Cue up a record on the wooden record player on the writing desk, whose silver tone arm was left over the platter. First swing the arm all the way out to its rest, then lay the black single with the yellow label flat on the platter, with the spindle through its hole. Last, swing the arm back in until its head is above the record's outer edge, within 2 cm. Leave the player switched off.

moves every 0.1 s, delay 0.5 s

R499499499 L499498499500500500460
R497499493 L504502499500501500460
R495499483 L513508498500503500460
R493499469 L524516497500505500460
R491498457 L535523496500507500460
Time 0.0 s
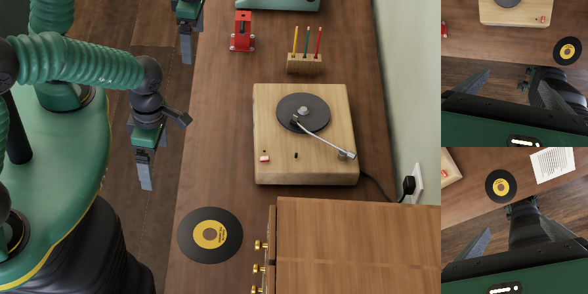C551 R465774462500600500480500402110e413662422 L484765549500600500480500402110e424660514

R489498450 L542528496500508499465
R489499448 L546531496500509499500
R488499448 L546531496501509499500
R488499450 L546531496501509499500
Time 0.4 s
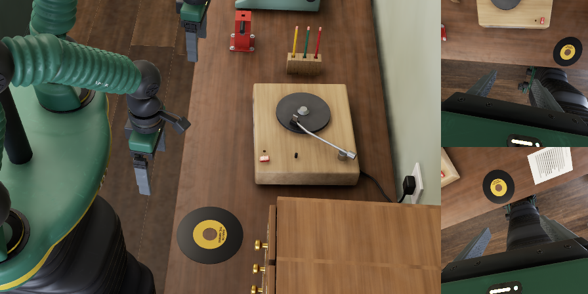C551 R464774457500600500480500402110e412662421 L488767549500600500477500403072e427660515

R490499457 L546531497500509499500
R492499466 L546531497500510498500
R495498479 L547531497500510498500
R497498491 L547531497501509499500
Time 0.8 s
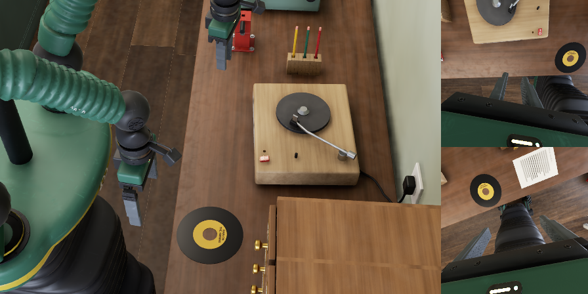C551 R460774437500600501480501402110e403659414 L506780547499600499466499406030e444667521

L546531497501509499500
L545531497500510498500
L538532498500508498500
L528533498
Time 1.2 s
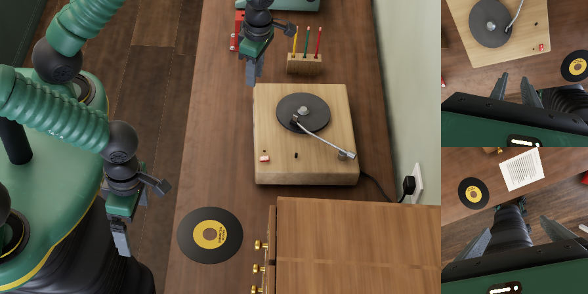C551 R457774420500600501480501402110e395659411 L528795546499600499452499412030e466684526

R498499499 L518534498501502499500
L511534499
L505530499
L501523500
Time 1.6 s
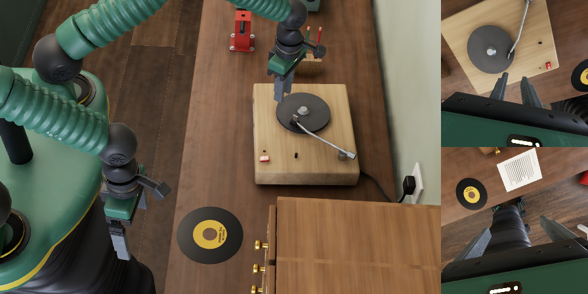C551 R457774420500600500480500402110e395659411 L544807545499600499442499418030e476699528

L500513500
L499504500500500499500
L499499499
hold
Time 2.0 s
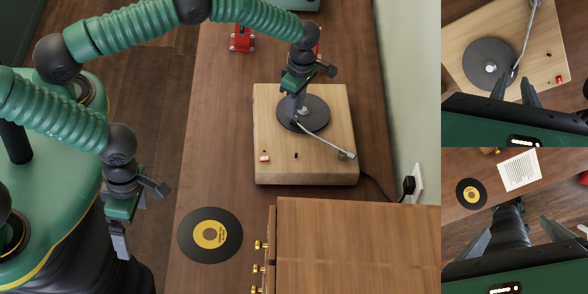C551 R457774420500600500480500402110e395659411 L551822545499600500440499420030e484716528

hold
hold
hold
R498498499 L498497499
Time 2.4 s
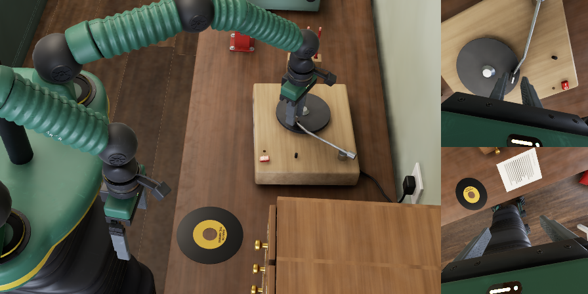C551 R457774420500600500480500402110e395659411 L552828545499600500440500420030e485722528

R498498498 L497496499
R498498498
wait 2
L500500500
L502501501500499500470
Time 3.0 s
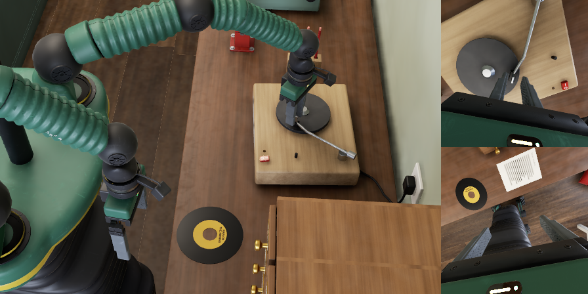C551 R456774420500600500480500402110e394659411 L552827545500600500440500420030e485721528

hold
hold
hold
hold
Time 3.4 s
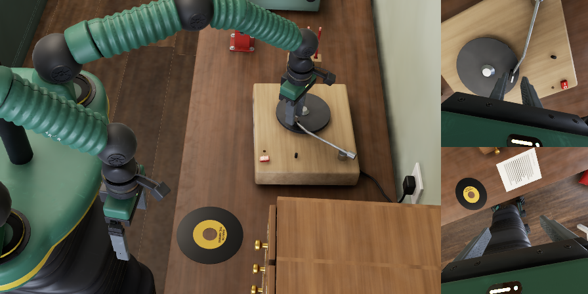C551 R456774420500600500480500402110e394659411 L552827545500600500440500420030e485721528

L499498499
L498498498500499500500
L495498495500496500500
L492498490500492500500
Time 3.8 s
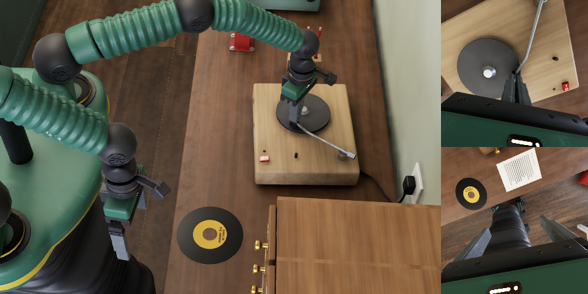C551 R456774420500600500480500402110e394659411 L552828545500600500441500419004e485722528

L489498484500488500500
L487498480500485500500
L487498478500483500500
L488498477500483500500
L489498476500483500500
L491498475500483500500
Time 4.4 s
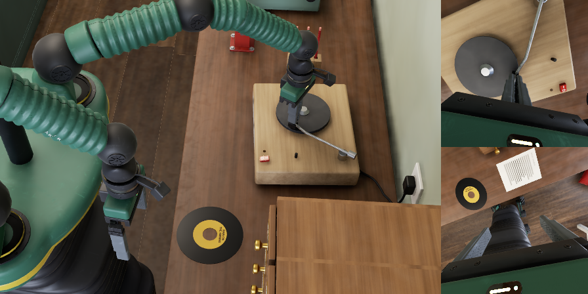C551 R456774420500600500480500402110e394659411 L550828543500600500448500415004e485718526

L493498475500483501500
L494498477499484501500
L496498481499487500500
L497498486500491500500
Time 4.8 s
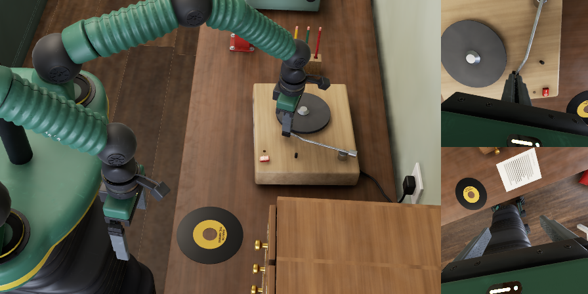C551 R456774420500600500480500402110e394659411 L546828535500600500467500406004e484712522

L498498492500495500500
hold
hold
hold
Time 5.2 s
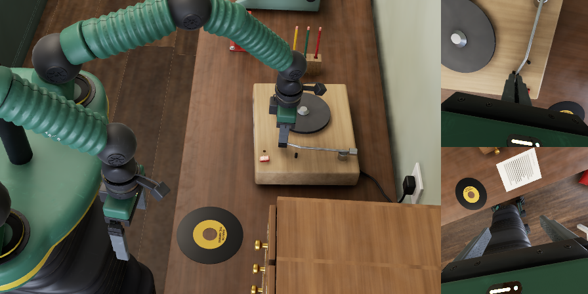C551 R456774420500600500480500402110e394659411 L543828525500600500492500400004e484709515

hold
L499498496500500500518
hold
hold
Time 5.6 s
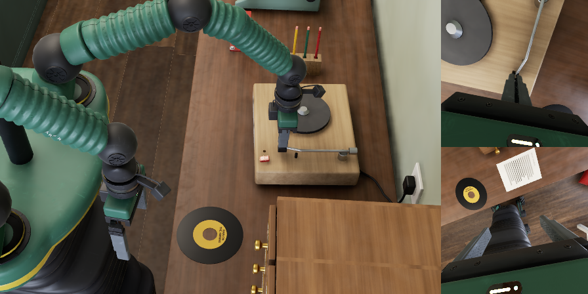C551 R456774420500600500480500402110e394659411 L543828522500600500500500400004e484708512

hold
L499493500
L499484500
L495475497
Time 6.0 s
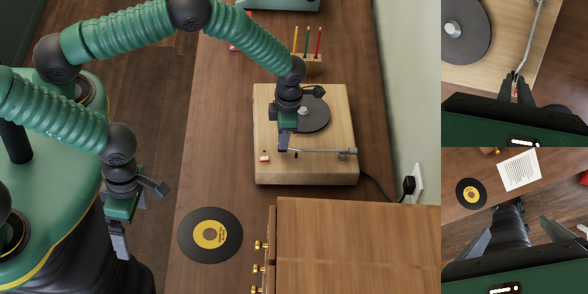C551 R456774420500600500480500402110e394659411 L543828521500600500500500400020e484708512

L490470490500501500500
L482476479500504500540
L474491469500506500540
L468504462500508501540
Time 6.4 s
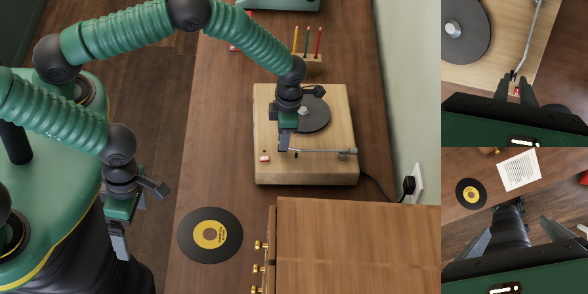C551 R456774420500600500480500402110e394659411 L543826521500600500500500400022e484707512

L466508460500508501540
L466509459500508500530
L465509459500508500500
L465509459500508500500
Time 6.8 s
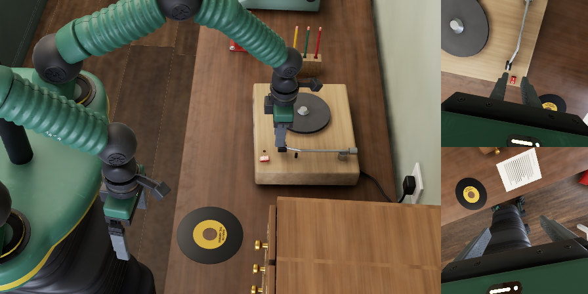C551 R456774420500600500480500402110e394659411 L536817514501600500495500400044e478696508

L465509460500508500500
L466509460500508501500
L466509460500508501500
L466510460500508500500
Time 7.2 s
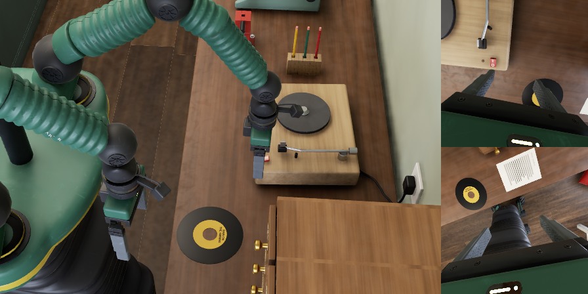C551 R456774420500600500480500402110e394659411 L524821499500600500485500401088e475692502

L467512462500509500500
L469516465500507500500
L473521470
L478526474
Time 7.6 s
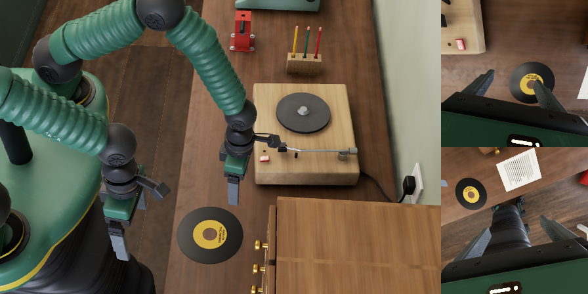C551 R456774420500600500480500402110e394659411 L509826480500600500472500404088e471689489

L481531478
L484529482499500500500
L488522487
L493513492
